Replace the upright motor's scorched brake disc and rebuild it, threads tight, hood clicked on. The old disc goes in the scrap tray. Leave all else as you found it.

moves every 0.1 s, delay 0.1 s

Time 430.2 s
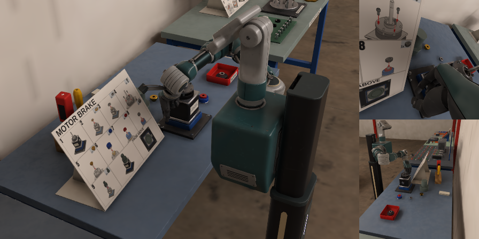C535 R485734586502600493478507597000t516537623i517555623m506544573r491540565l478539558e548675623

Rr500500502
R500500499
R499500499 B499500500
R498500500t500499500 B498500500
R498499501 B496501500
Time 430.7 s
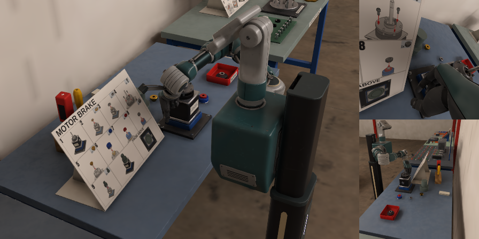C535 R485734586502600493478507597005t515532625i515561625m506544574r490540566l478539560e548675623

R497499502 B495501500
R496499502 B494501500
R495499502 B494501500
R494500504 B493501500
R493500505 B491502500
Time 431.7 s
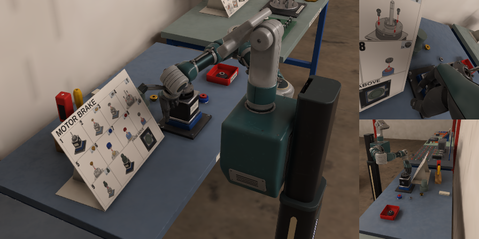C535 R485734586502600493478507597006t515532625i515561625m506544574r490540566l478539560e553675617

R489499507 B486502500
R489499508 B485503500
R489499509 B485503500
R488499509e499497500 B485503500
R487499509 B484503500
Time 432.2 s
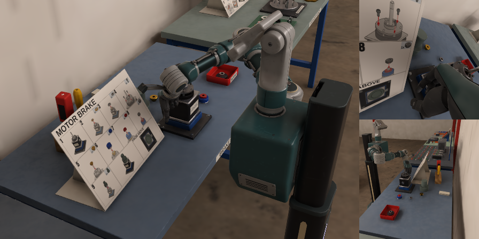C535 R485734586502600493478507597006t515532625i515561625m506544574r490540566l478539560e557676612

R487499509 B483503500
R487499509 B483503500
R487499510 B483503500
R486500510 B483503500
R486500510 B483503500
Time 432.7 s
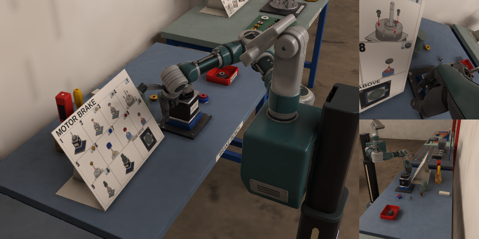C535 R484734586502600493478507597006t515532625i515561625m506544574r490540566l478539560e561675606

R486499510 B483503500
R487499510 B482503499
R487499509 B482503499
R487499509e494497498 B483503500
R487499510 B484503500
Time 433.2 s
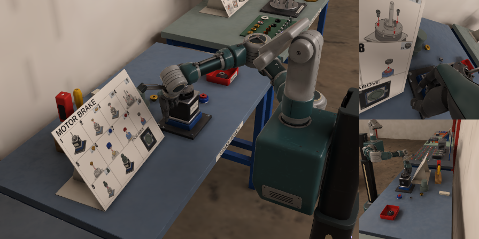C535 R484734586502600493478507597006t515532625i515561625m506544574r490540566l478539560e565675599

R486499510 B484503500
R487499509 B484503500
R488499509 B484503500
R489499509 B485503500
R489499508 B485502500
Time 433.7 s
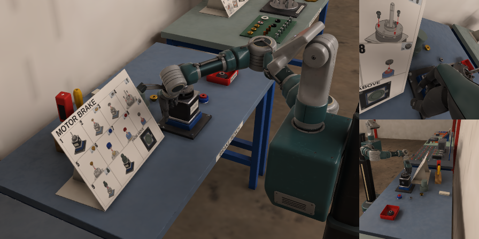C535 R484734587502600493478507597006t515532625i515561625m506544574r490540566l478539560e568675592

R489499507 B486502500
R490500507 B487502500
R491499507 B488502500
R491499506 B489502500
R492499505 B490502500
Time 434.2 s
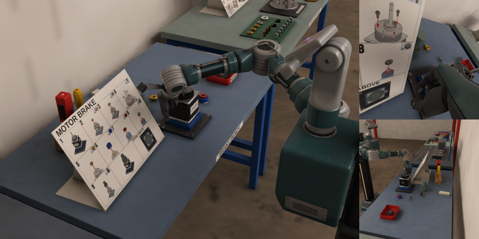C535 R484734587502600493478507597006t515532625i515561625m506544574r490540566l478539560e570676586

R493499505 B490502500
R493499504 B491502500
R495499503 B492501500
R495499503 B494501500
R496500503 B495501500
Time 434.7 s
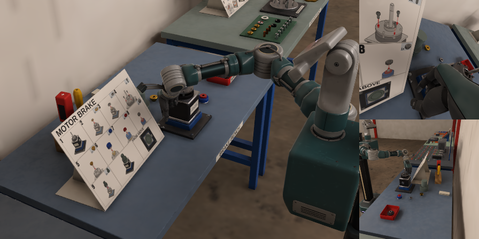C535 R484734586502600493478507597006t515532625i515561625m506544574r490540566l478539560e571676582

R497500502 B496501500
R498499500 B497501500
B498500500
R500499499
hold
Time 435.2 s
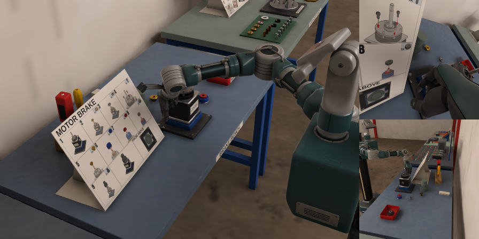C535 R484734587502600494478507597006t515532625i515561625m506544574r490540566l478539560e572676580

hold
hold
R501501500503502501500
R501502503506505503500
R502505505509508504500
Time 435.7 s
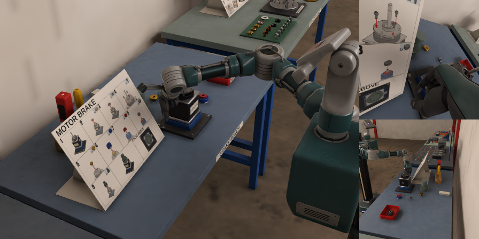C535 R484734587501600496480504598006t515532625i515561625m506544574r490540566l478539560e572676581

R502507506511510505500
R502508507513511505500
R502508508513512506500
R502511509513511505500
R501512510512510505500
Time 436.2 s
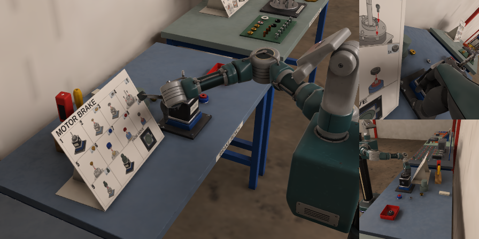C535 R484738593492598518499482598006t515532625i515561625m506544574r490540566l478539560e569679580

R500513510509508504500
R499513509506505502500
R498513508503502501500
R497512507e494506497
R497512507e494505497
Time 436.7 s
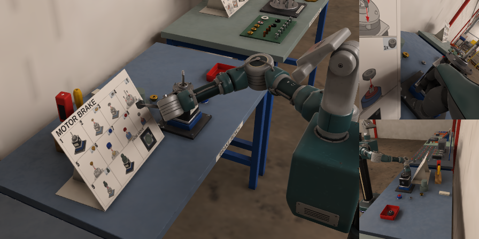C535 R484745598490595530510471595006t515532625i515561625m506544574r490540566l478539560e565684578

R497510506
hold
R500501500
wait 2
R501500499
R500502500
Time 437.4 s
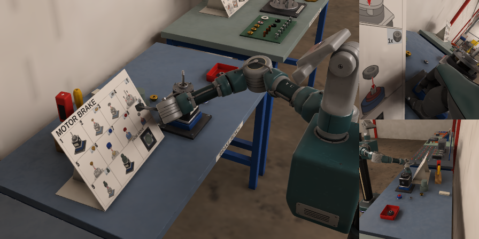C535 R483749601490595530510471595006t515532625i515561625m506544574r490540566l478539560e564685577

R500504501
R500505501
R500504501
R500504500
R500504500
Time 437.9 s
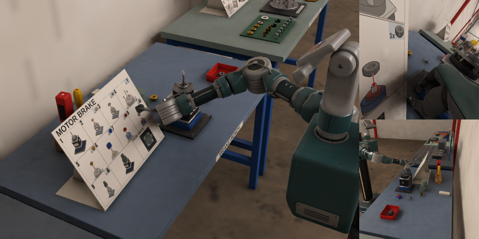C535 R483751602490595530510471595006t515532625i515561625m506544574r490540566l478539560e564687577

R500505501
R500504501
R500503501
R500503501
R500504501500501500500
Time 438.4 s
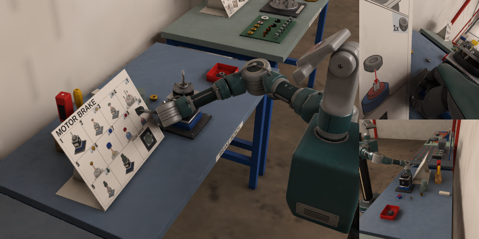C535 R482754602490595530510471595006t515532625i515561625m506544574r490540566l478539560e563688576

R500504501
R501498499500500500500
hold
Rm500500501
hold
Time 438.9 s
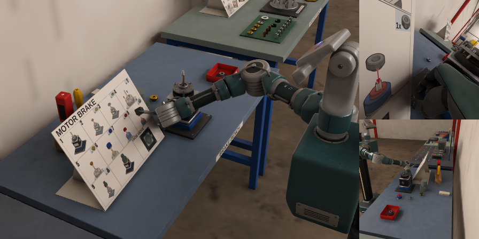C535 R482754603491595530510471595005t515532625i515561625m506543574r490540566l478539560e563689576

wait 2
Rm499499496r499500496l501500497
hold
R501499499r499500496l500500497
Rr500499497l500499498
Rr501498498l501499498
Rr501498498l501499498
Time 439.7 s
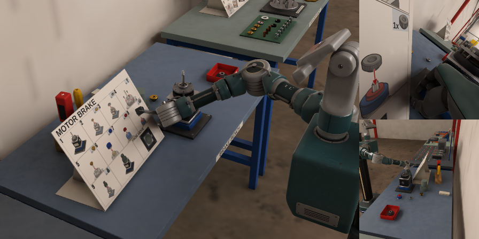C535 R483754603491595530510471595005t515532625i516561625m505542571r489540562l478539556e563689576

Rr500498498
Rr500499498
hold
hold
R501500498502500500500
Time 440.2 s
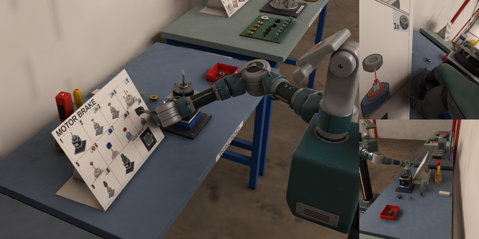C535 R482754603490595530510471595005t515532625i516561625m505542571r490537559l479538554e563689576

R501501497505501500500
R501502496508501499500
R501502496509501499500
R501502497507501500500
R501501498504501500500
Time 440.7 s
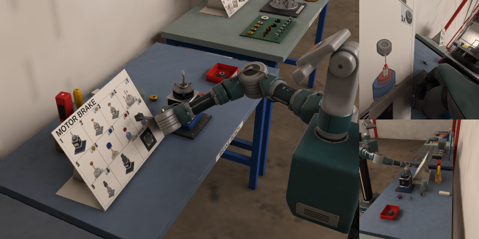C535 R483755602492591540511461591005t515532625i516561625m505542571r490537559l479538554e561690575

R500501499502501500500
R500502500501500500500
R500502500
R501501500
R500501500
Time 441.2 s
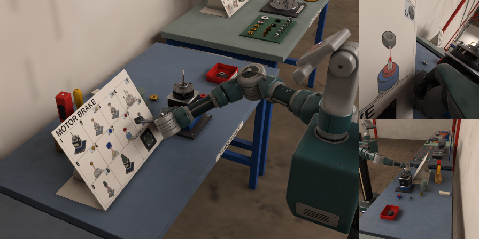C535 R483756603492590543511458590005t515532625i516561625m505542571r490537559l479538554e560691574

R500502500
hold
hold
hold
R501500500
hold
